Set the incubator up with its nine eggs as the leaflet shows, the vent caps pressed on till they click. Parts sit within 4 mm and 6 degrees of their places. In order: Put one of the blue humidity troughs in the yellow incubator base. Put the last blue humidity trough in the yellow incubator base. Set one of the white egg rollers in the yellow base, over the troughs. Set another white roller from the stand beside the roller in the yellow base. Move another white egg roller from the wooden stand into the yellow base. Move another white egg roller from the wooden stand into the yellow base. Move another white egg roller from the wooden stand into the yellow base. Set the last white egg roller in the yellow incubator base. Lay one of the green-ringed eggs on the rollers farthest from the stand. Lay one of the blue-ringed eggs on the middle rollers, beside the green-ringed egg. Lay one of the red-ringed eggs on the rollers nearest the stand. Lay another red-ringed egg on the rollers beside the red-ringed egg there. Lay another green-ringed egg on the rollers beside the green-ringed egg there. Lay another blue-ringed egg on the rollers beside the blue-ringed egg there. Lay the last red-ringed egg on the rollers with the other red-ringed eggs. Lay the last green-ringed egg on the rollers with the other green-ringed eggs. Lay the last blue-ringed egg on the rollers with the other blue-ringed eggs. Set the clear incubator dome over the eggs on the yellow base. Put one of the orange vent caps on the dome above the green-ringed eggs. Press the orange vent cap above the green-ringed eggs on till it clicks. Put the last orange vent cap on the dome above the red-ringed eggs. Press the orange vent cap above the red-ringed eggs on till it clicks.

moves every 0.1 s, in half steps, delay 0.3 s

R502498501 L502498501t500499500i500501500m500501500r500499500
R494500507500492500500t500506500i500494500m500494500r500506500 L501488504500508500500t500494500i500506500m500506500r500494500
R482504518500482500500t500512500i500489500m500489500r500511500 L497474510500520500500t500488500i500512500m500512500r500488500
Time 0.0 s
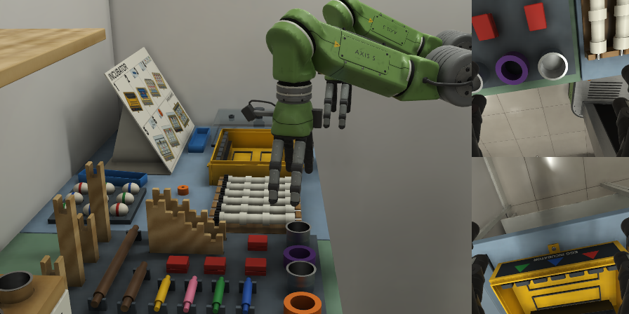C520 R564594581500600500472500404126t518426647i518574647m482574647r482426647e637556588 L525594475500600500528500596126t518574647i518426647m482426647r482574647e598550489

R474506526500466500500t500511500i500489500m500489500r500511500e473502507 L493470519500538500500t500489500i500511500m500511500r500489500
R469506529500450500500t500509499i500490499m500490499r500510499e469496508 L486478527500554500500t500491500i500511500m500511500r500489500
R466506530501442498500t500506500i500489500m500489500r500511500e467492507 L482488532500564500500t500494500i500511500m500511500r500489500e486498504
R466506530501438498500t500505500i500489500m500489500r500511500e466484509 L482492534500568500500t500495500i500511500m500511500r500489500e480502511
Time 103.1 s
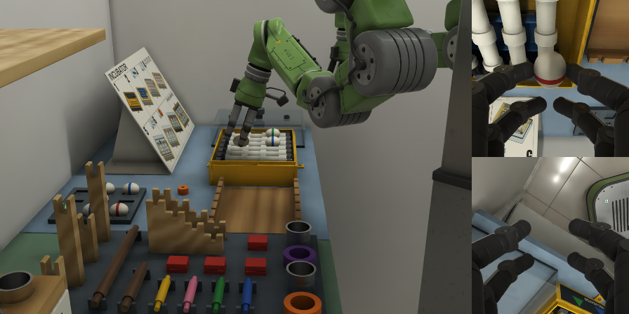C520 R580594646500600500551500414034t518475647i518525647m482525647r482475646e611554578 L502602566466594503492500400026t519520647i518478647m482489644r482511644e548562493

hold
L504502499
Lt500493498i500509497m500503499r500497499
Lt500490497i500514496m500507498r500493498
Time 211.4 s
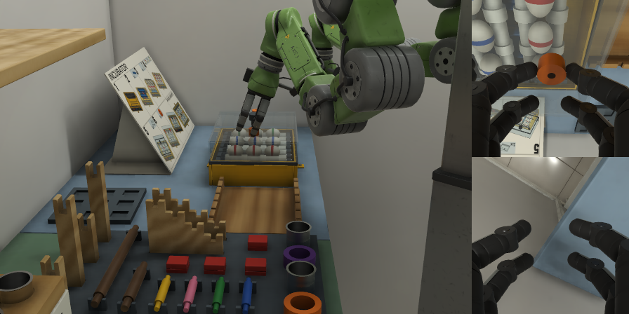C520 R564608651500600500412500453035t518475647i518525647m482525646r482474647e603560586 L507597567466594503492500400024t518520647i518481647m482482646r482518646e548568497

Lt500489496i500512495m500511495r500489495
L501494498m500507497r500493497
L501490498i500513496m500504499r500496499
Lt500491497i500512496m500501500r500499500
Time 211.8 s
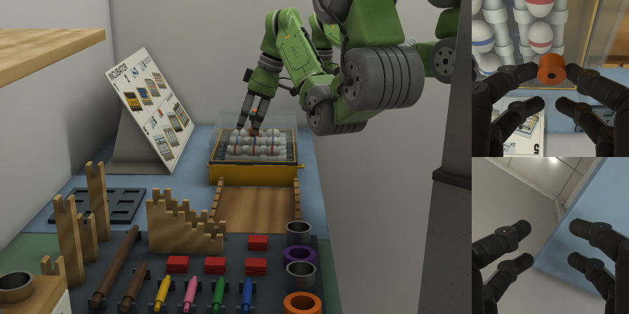C520 R564608651500600500412500453035t518475647i518525647m482525646r482474647e603560586 L507597567466594503492500400021t518519646i518482646m482489644r482511644e548568497

Lt500490497i500514496m500502500r500498500
Li500514495
hold
hold
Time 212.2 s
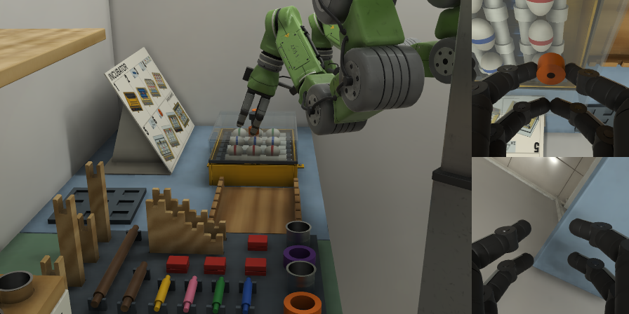C520 R564608651500600500412500453035t518475647i518525647m482525646r482474647e603560586 L507596567466594503492500400021t518518647i518482647m482493643r482507643e547567497

L502502499
L502504499
L501504498
hold
Lt500493498i500509497m500498501r500502501
Lt500496499i500506498m500495502r500505502
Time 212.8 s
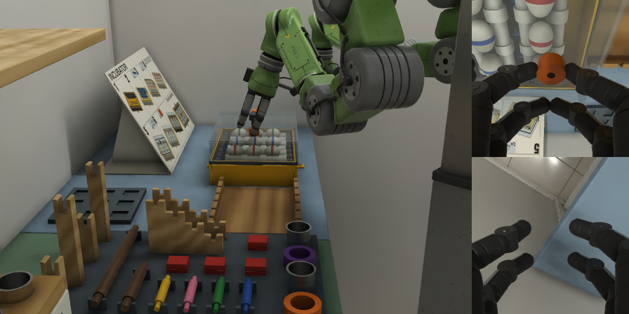C520 R564608651500600500412500453035t518475647i518525647m482525646r482474647e603560586 L507596567466594503492500400021t518519647i518482646m482493643r482507643e548568497

hold
hold
hold
hold
L499502496
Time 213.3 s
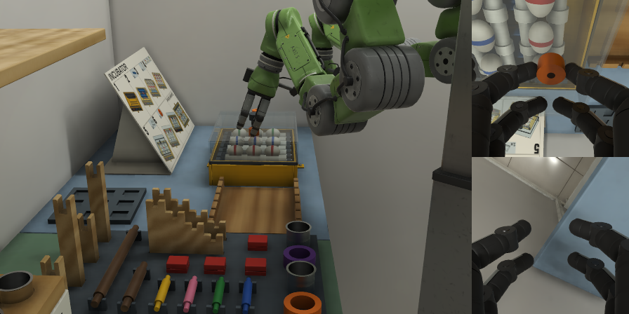C520 R564608651500600500412500453035t518475647i518525647m482525646r482474647e603560586 L507596567466594503492500400022t518519647i518481647m482489645r482511645e547568497

hold
Lt500495498i500508498
Lt500495498i500509497m500502499r500498499
Lt500497499i500505499m500501500r500499500
Lt500500501i500500501m500499500r500501500
Lt500501500i500499500
Lt500502500i500498500m500497500r500503500
L501502498t500503499i500497499m500497500r500503500
Lt500504500i500497500m500496500r500504500
Lt500510500i500490500m500488501r500511501
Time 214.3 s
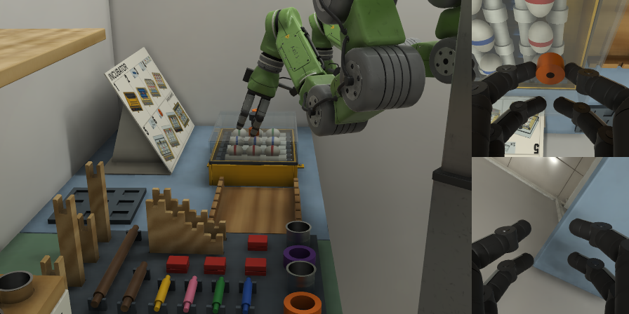C520 R564608651500600500412500453035t518475647i518525647m482525646r482474647e603560586 L507596567466594503492500400023t518519647i518480647m482488645r482512645e548568497

Lt500513501i500486501m500485502r500515502
Lt500513500i500485500
Lt500509500i500488500m500492501r500508501
Lt500504499
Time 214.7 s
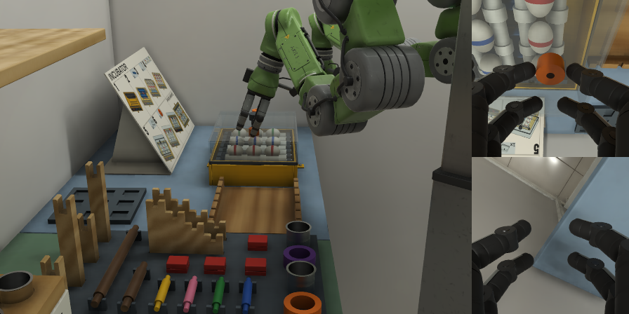C520 R564608651500600500412500453035t518475647i518525647m482525646r482474647e603560586 L507597567466594503492500400030t518524646i518477646m482483645r482517645e548568497

Lt500499500i500498500
Lt500496500i500503500
Lt500496500i500504500r500501500
Lt500496500i500504501
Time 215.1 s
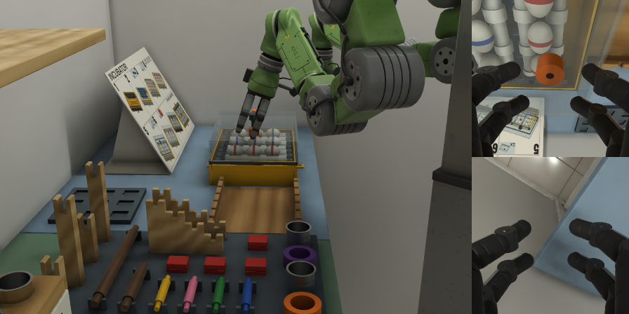C520 R564608651500600500412500453035t518475647i518525647m482525646r482474647e603560586 L507597567466594503492500400057t518537646i518464646m482471646r482529646e548568497

Li500504501
Li500503500m500503500r500497500
Lt500495499i500509498m500509498r500491498
L499494496t500499500i500503500m500499500r500501500
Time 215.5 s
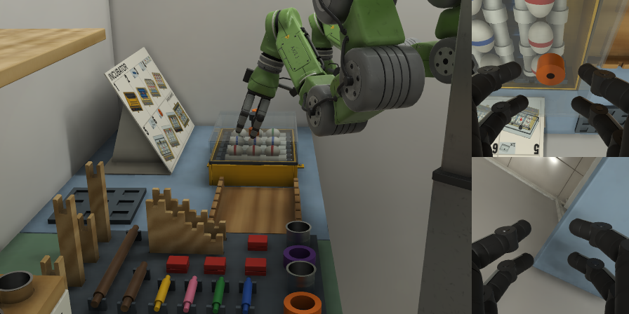C520 R564608651500600500412500453035t518475647i518525647m482525646r482474647e603560586 L507597567466594503492500400051t518532646i518466646m482470646r482530646e548568497

L499482498i500502501
L491466489t500502501i500498501r500505501
L476454474
L457456452
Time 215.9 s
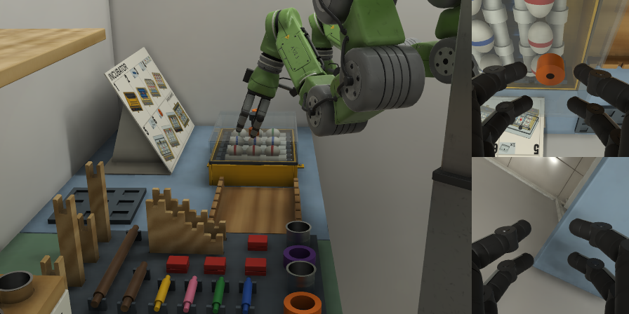C520 R564608651500600500412500453035t518475647i518525647m482525646r482474647e603560586 L507596567466594503492500400041t518528646i518471646m482475646r482525646e548568497

L440466435
L432476426
L430480426
L439484437
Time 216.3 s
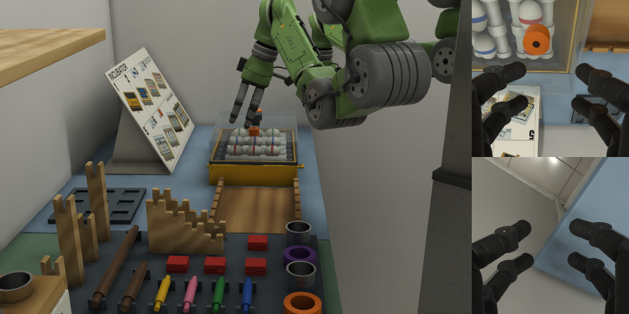C520 R564608651500600500412500453035t518475647i518525647m482525646r482474647e603560586 L502588562466594503492500400045t518530647i518470647m482470646r482530646e547564496

L455488454
L473492471
hold
L499498496
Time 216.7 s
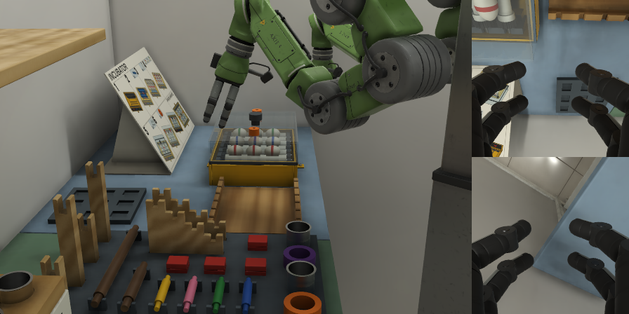C520 R564608651500600500412500453035t518475647i518525647m482525646r482474647e603560586 L488584548467594504492501400045t518530647i518469647m482470646r482530646e547564492

hold
hold
hold
hold
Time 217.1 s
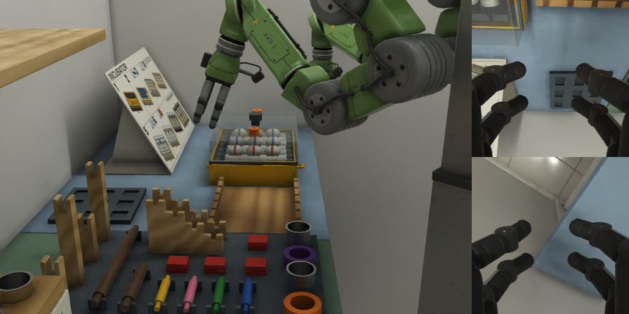C520 R564608651500600500412500453035t518475647i518525647m482525646r482474647e603560586 L484583545466594503492500400045t518530647i518469647m482470646r482530646e546564492

hold
hold
hold
hold
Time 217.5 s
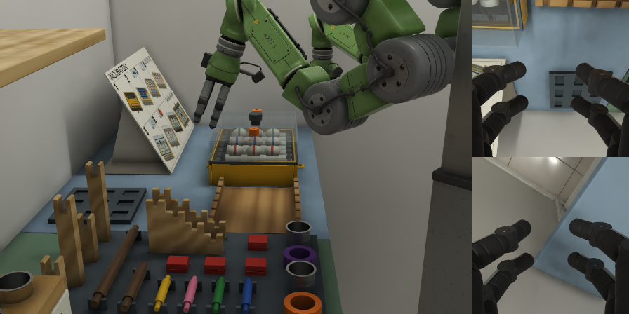C520 R564608651500600500412500453035t518475647i518525647m482525646r482474647e603560586 L484583545466594503492500400045t518530647i518469647m482470646r482530646e546564492

hold
hold
hold
hold
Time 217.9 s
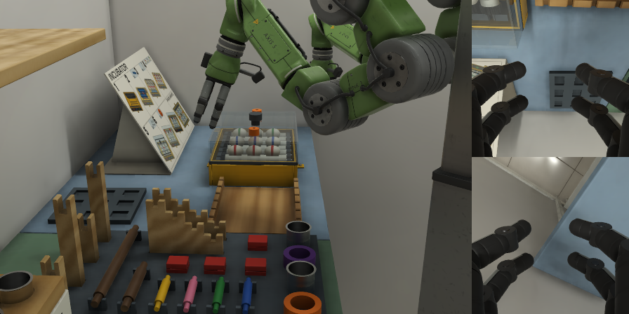C520 R564608651500600500412500453035t518475647i518525647m482525646r482474647e603560586 L484583545466594503492500400045t518530647i518469647m482470646r482530646e546564492

done
